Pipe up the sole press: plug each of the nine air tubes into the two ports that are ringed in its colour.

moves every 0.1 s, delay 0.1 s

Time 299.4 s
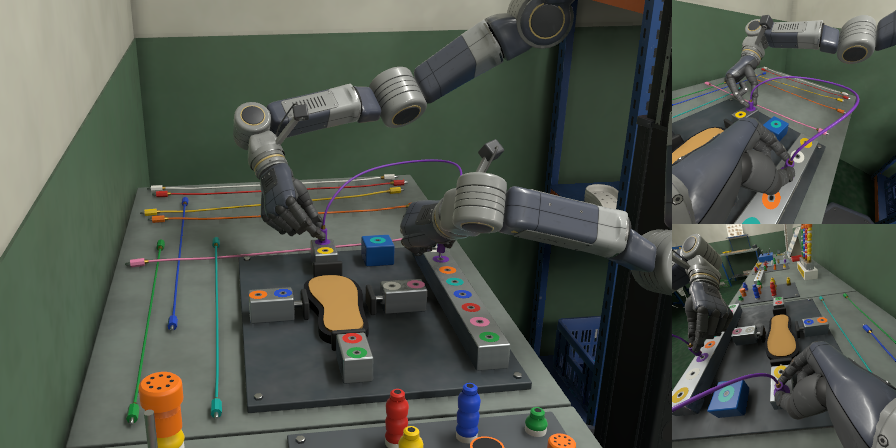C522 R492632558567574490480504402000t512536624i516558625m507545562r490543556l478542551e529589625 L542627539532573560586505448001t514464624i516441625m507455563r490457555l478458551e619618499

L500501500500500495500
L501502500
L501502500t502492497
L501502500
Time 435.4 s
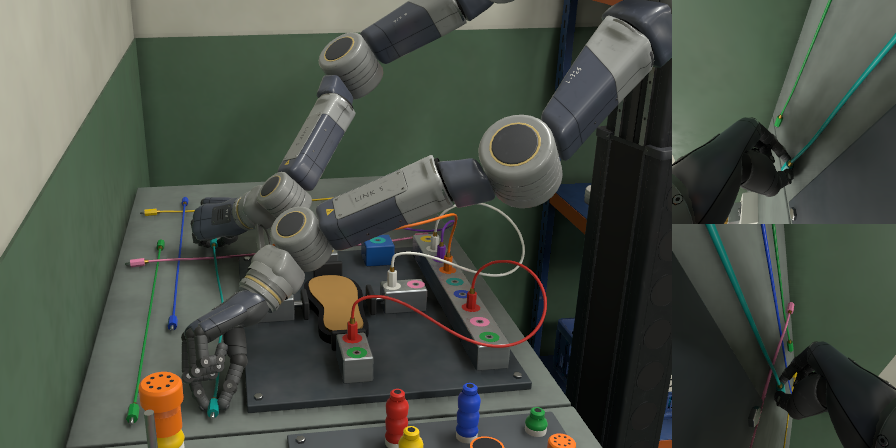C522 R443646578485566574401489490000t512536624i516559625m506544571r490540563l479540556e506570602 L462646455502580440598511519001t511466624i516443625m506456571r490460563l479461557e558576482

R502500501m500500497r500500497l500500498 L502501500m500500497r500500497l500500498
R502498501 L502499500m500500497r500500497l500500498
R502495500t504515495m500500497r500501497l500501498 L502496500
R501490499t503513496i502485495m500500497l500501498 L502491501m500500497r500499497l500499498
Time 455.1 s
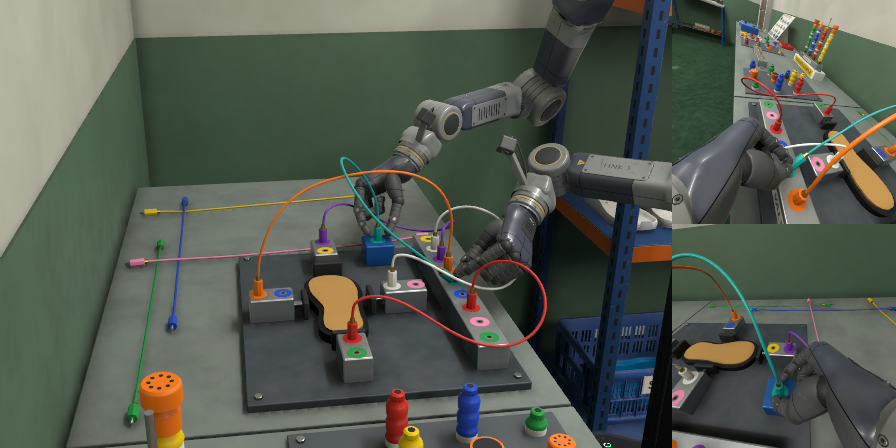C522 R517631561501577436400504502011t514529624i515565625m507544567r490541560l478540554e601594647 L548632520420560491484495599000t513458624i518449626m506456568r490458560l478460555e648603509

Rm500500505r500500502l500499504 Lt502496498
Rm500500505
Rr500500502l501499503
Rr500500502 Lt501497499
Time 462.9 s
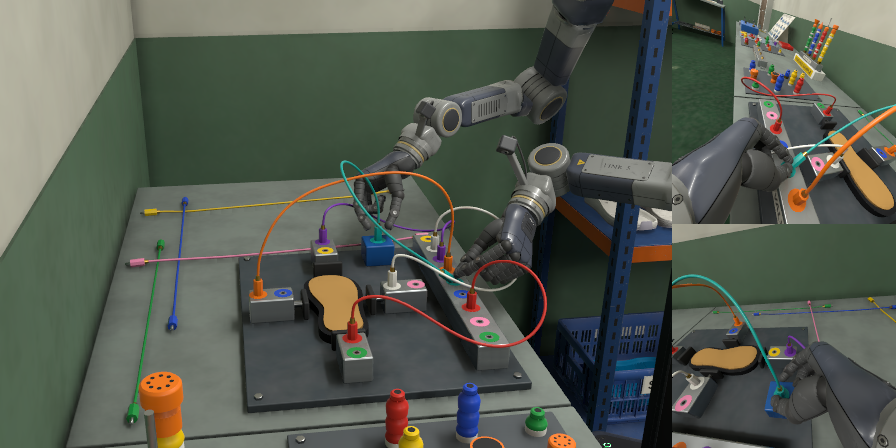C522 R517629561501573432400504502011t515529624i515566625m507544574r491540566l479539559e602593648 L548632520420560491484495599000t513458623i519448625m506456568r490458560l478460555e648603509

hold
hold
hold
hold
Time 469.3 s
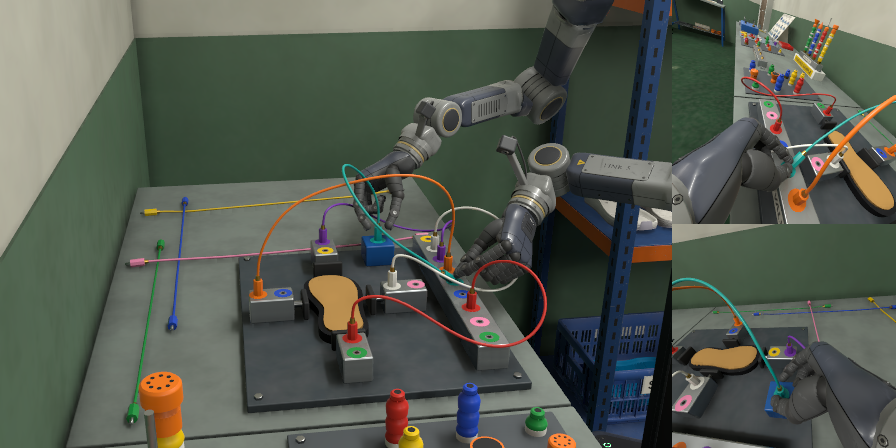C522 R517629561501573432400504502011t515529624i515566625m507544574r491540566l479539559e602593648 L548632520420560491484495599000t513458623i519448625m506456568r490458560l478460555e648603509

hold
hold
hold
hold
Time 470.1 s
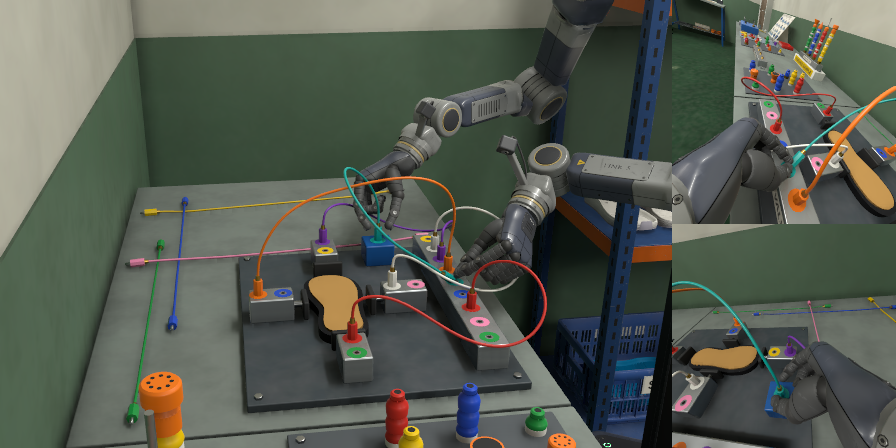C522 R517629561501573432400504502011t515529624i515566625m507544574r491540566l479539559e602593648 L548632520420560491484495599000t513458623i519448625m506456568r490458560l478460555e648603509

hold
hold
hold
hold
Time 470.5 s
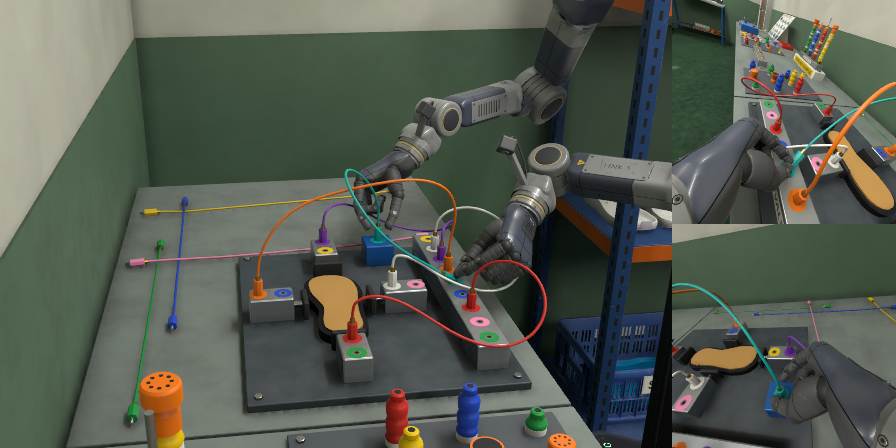C522 R517629561501573432400504502011t515529624i515566625m507544574r491540566l479539559e602593648 L548632520420560491484495599000t513458623i519448625m506456568r490458560l478460555e648603509

hold
hold
hold
hold
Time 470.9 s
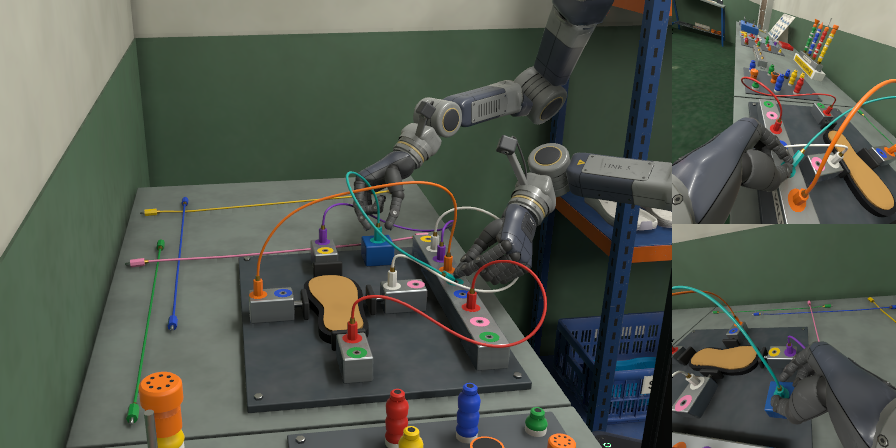C522 R517629561501573432400504502011t515529624i515566625m507544574r491540566l479539559e602593648 L548632520420560491484495599000t513458623i519448625m506456568r490458560l478460555e648603509

hold
L501499500500499499500
L501497500502497494500t501500499i500501500m500500501l501500501
L501496500505494488500t501507500i499494501m500500503r500500502l501501502
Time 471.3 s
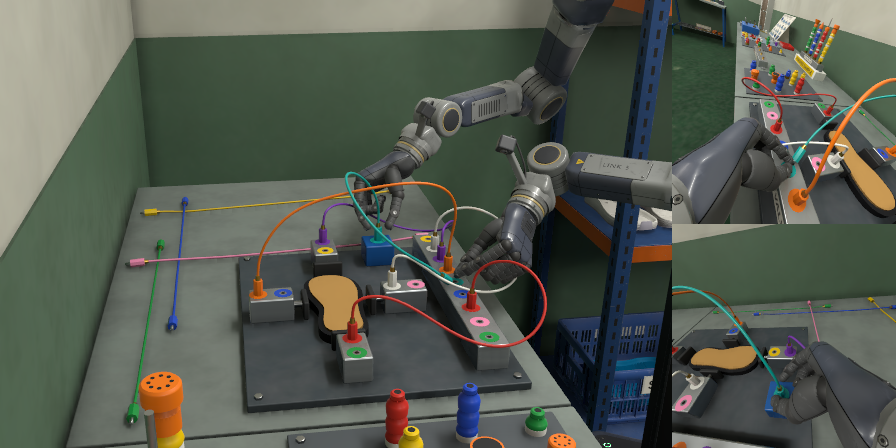C522 R517629561501573432400504502011t515529624i515566625m507544574r491540566l479539559e602593648 L548632520422561490483494598000t513458623i519448625m506456568r490458560l478460555e647603508

L500495500506492485500t501515500i498486501m500500506r500499503l500501504
L499496500506492484500t501515501i498484500r500499503l500501504
L499497500506492484500i497489500r500500502
L499497500506492485500
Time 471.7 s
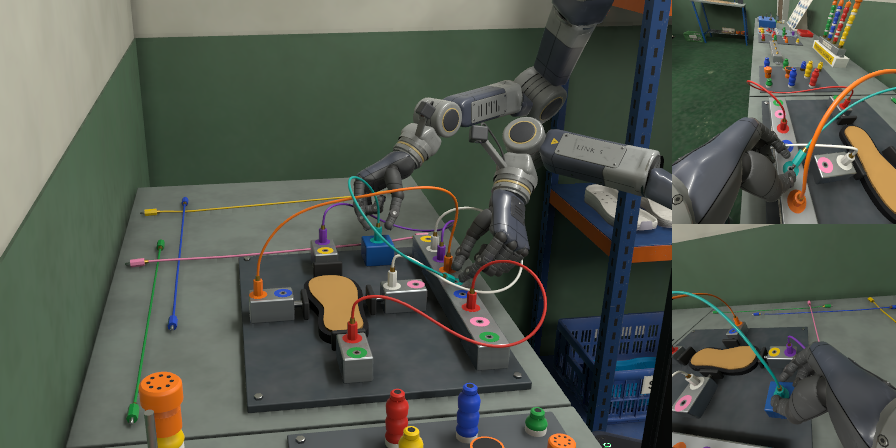C522 R517629561501573432400504502011t515529624i515566625m507544574r491540566l479539559e602593648 L548631520438578488470491595012t514472623i517434626m506456573r490458564l478461559e635600508

L498497499506492485500t501501501i499499500r500501501
L497497498506493484500r500501501
L496497498506492484500t500499500
L495496497506492485500t500499500i499500500r500501501
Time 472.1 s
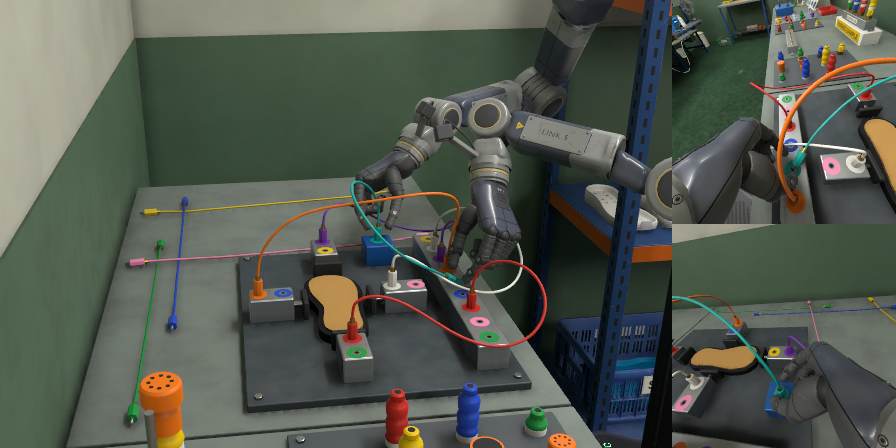C522 R517629561501573432400504502011t515529624i515566625m507544574r491540566l479539559e602593648 L547630519463592490455491589015t515474624i516432626m507456574r490459565l479461559e619594510

L495496497506493487500i499501500e480488512
L495496497505494490500e488492523
L496497497504495490500t501499500e492493533
L495498496504494488500e486486535
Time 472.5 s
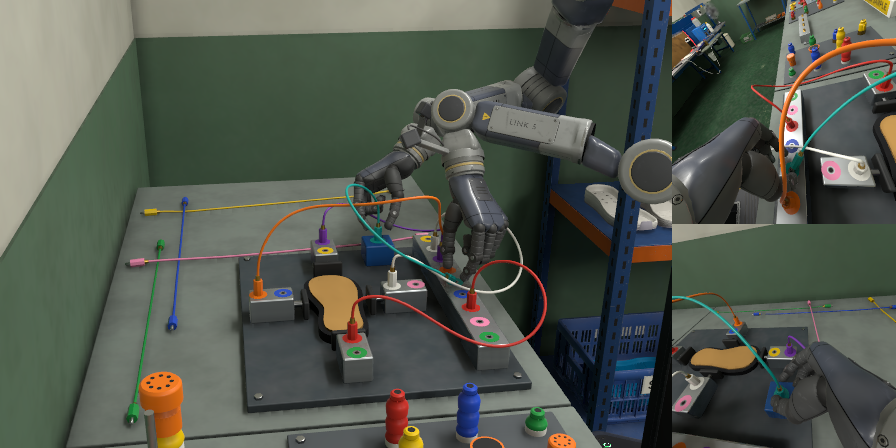C522 R517629561501573432400504502011t515529624i515566625m507544574r491540566l479539559e602594648 L545629519478597495446493584014t514473624i515433626m507456574r490460566l479461559e614590516

L494500495505493486500t501499500i500501499e477477529
L492500495506492485500e469468519
L491500496506493486500
L495499497504496491500
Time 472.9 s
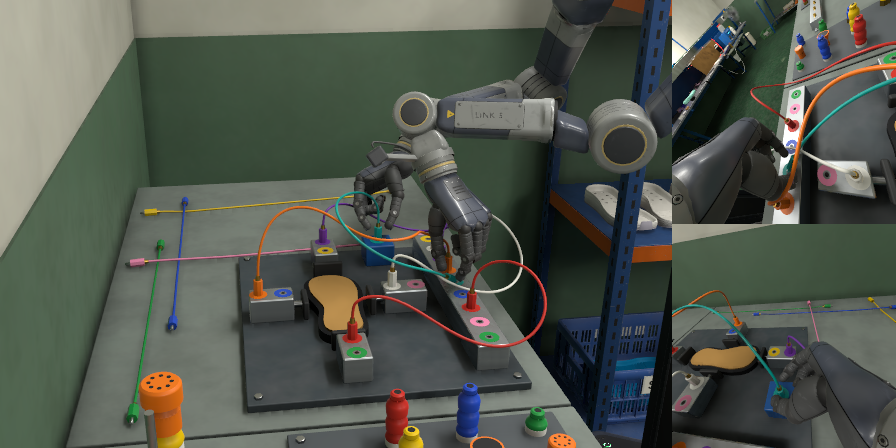C522 R517629561501573432400504502011t515529624i515566625m507544574r491540566l479539559e602593648 L543630518500600502437498577012t515472624i515434625m507456574r490460566l479461559e604581528

L500499498501498497500
hold
hold
L502499499
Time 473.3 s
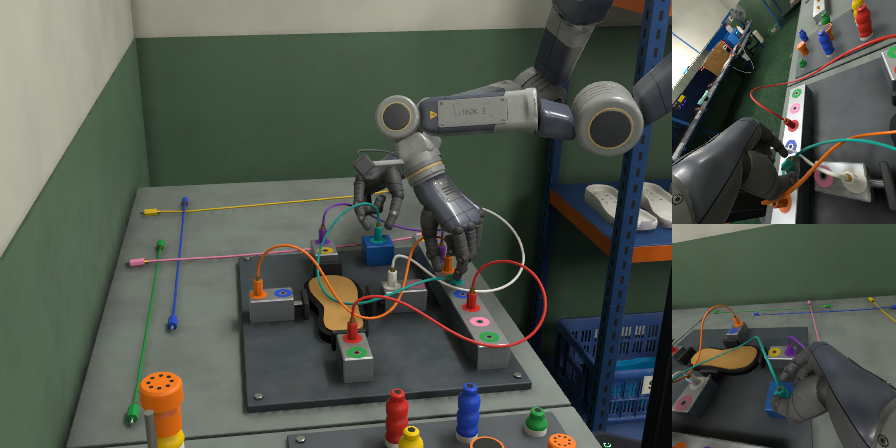C522 R517629561501573432400504502011t515529624i515566625m507544574r491540566l479539559e602593648 L542629517505600504435500576012t515472624i515434625m507456574r490460566l479461559e599574528

hold
hold
hold
hold
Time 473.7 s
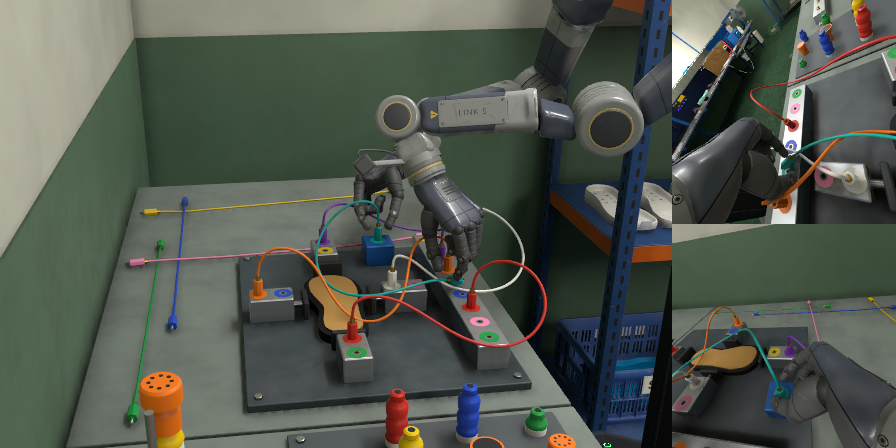C522 R517629561501573432400504502011t515529624i515566625m507544574r491540566l479539559e602593648 L542629517505600504435500576012t515472624i515434625m507456574r490460566l479461559e599574528

hold
hold
hold
hold
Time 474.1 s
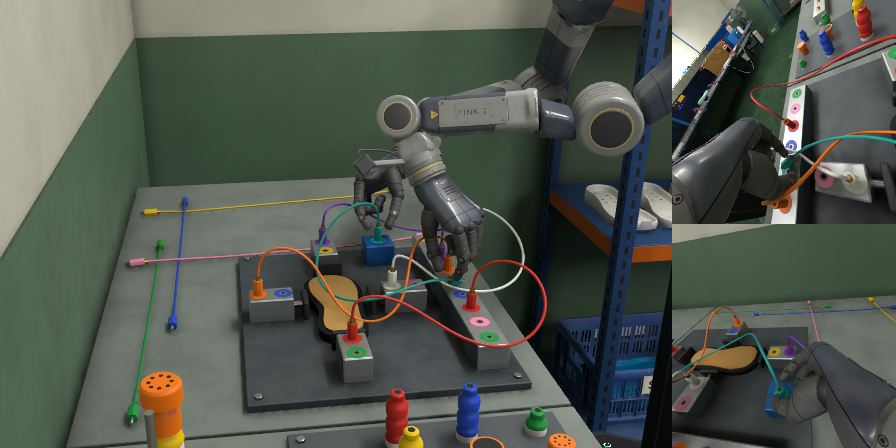C522 R517629561501573432400504502011t515529624i515566625m507544574r491540566l479539559e602593648 L542629517505600504435500576012t515472624i515434625m507456574r490460566l479461559e599574528

hold
L502501498503501496500
L502503496506502492500
L501504494507503490500
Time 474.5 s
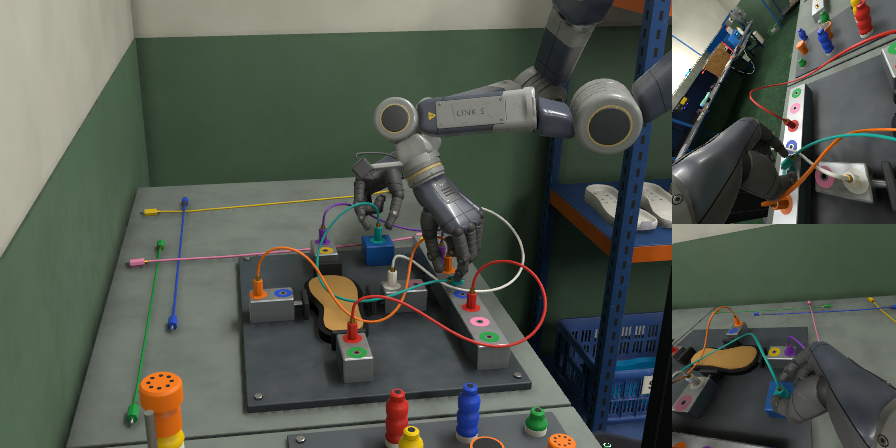C522 R517629561501573432400504502011t515529624i515566625m507544574r491540566l479539559e602593648 L542630517509599507435501576012t515472624i515434625m507456574r490460566l479461559e598573528

L502503495506503490500
L503501496505502493500
L504500498
hold
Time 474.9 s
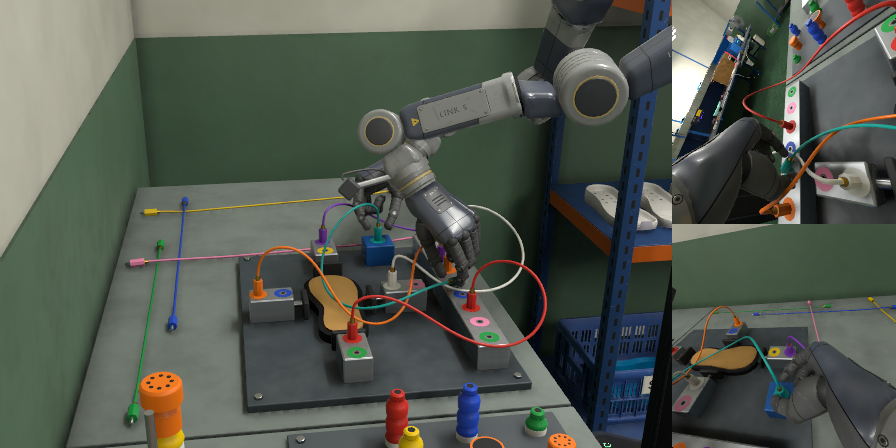C522 R517629561501573432400504502011t515529624i515566625m507544574r491540566l479539559e602593648 L543631515522596515438502579012t515472624i515434625m507456574r490460566l479461559e590562525

hold
hold
hold
hold
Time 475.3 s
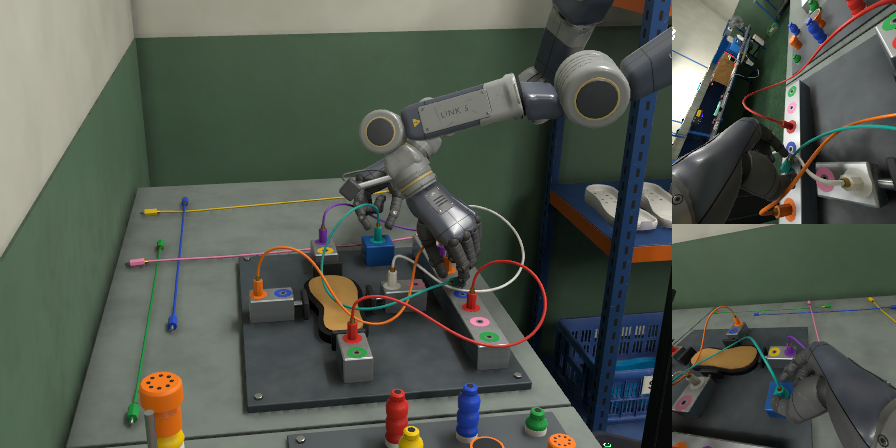C522 R517629561501573432400504502011t515529624i515566625m507544574r491540566l479539559e602593648 L543631515522597515438502579012t515472624i515434625m507456574r490460566l479461559e591563525

hold
L503499499501499499500
hold
hold
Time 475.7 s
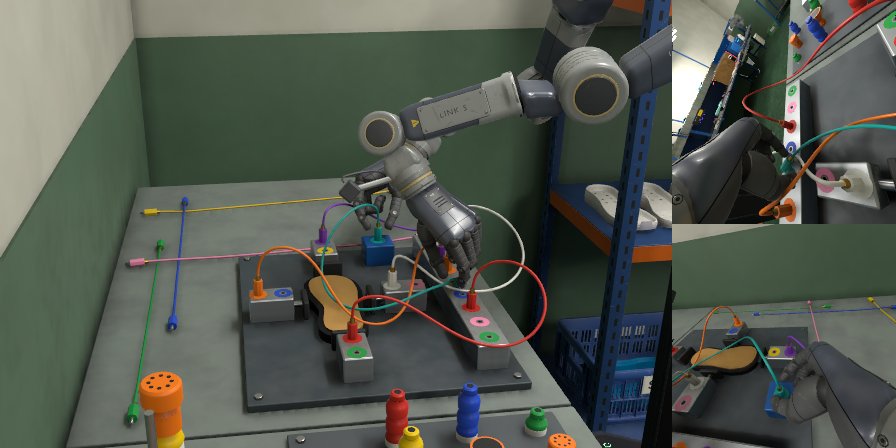C522 R517629561501573432400504502011t515529624i515566625m507544574r491540566l479539559e602593648 L543631515522596516438502578012t515472624i515434625m507456574r490460566l479461559e590561524

L503499499
hold
hold
hold
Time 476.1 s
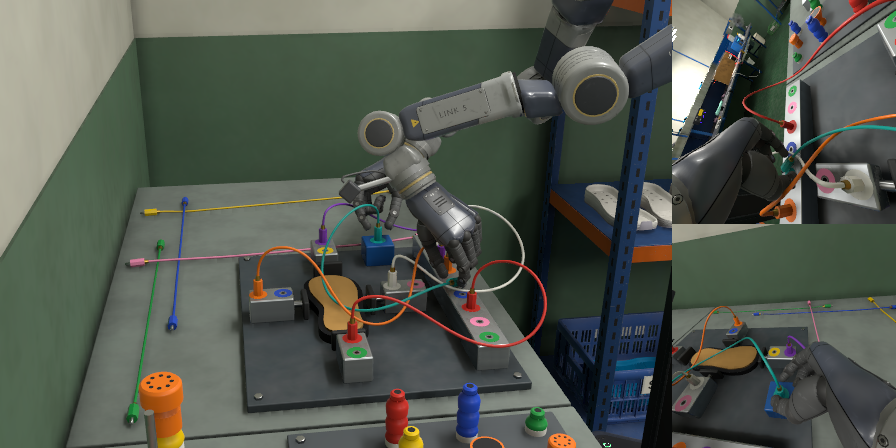C522 R517629561501573432400504502011t515529624i515566625m507544574r491540566l479539559e602593648 L543631515522596516438502578012t515472624i515434625m507456574r490460566l479461559e590561524

hold
L505502498502496502500t500499500
L507504496504493504500t501492498i501507498m500500499r500500499l500500499
Lt500498500i500501500m499500500r500500501l501500500
L504500498501499502500t500492498i501508498m500500499r500500499l500500499
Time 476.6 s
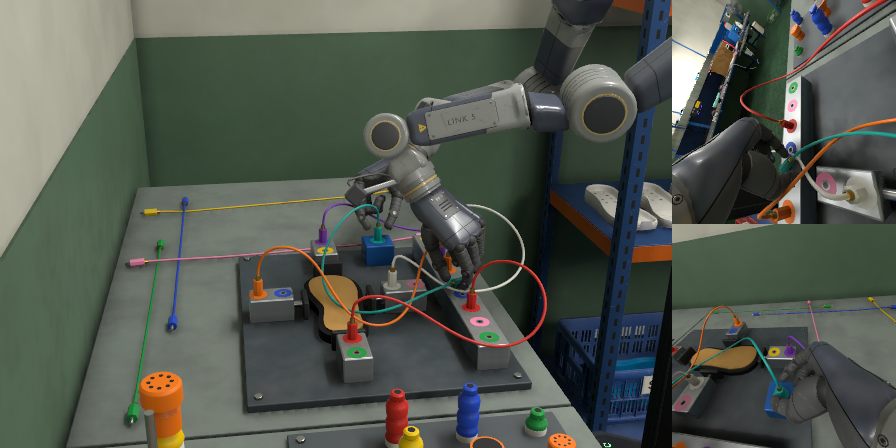C522 R517629561501573432400504502011t515529624i515566625m507544574r491540566l479539559e602593648 L545632514518596520433497574007t516469623i516437624m507456573r490460565l478461559e593567523

L502500500500500501500t501486496i502514496m500500497r500500497l501500497
Lt500501501i500498501m500500501r500500501l500500501
Lt500495499i500504499m500501500r500500499l501500500
Lt501487496i502512496m500500497r500499498l500499498
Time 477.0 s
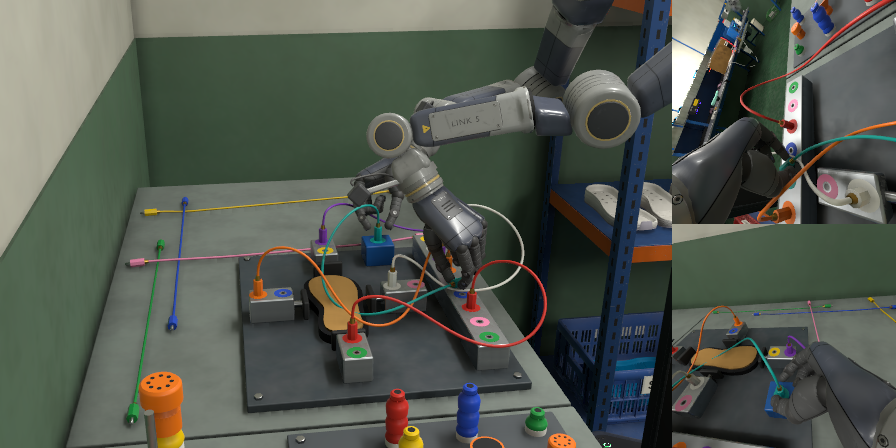C522 R517629561501573432400504502011t515529624i515566625m507544574r491540566l479539559e602593648 L545632514517596520433496574003t515466624i516440624m506456573r490460565l479461559e595569523

Lt501487496i501512497m500500497r500500497l501500497
R503499497 L503499497t501494499i501506499m500500497r500500497l501500497 B500500499
R504499494500499501500 L506500495500499500500t500497499i500503499m500500497r500500497l501499498 B501499496
R505499492 L508500492500498500500t500497500i500502500l500500498 B503497492
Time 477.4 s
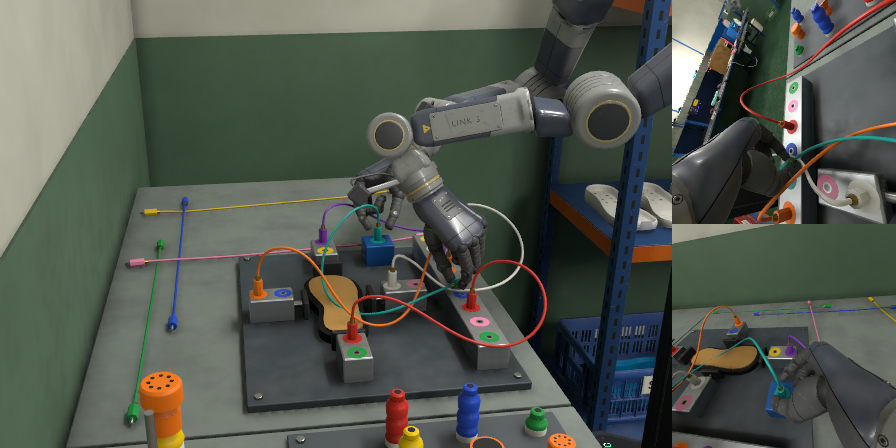C522 R517629561501573432400504502011t515529624i515566625m507544574r491540566l479539559e602594648 L545632514517596520433496574000t515464623i516441624m506457570r490460562l479461555e595570523

R505500492500498500500 L508500493t500498500i500501500m500500497r500499498l500499498 B503497492
R503500495 L505500496500499500500t500499500i500501500m500500499l500499499 B502498495
L503500498m500500501r500499501l500500501
Lm500500502l500500502
